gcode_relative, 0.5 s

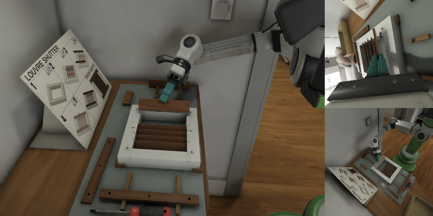R 675 -270 100, 46 60 -66, -6 -72 -69, 5. Base. Camera 706 558 617, -3 -83 -56, -100 2 2

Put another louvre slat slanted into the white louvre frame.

G91 G1 X1.0 Y9.9 Z-7.4 A0.5 B-0.1 C0.0 S0.0
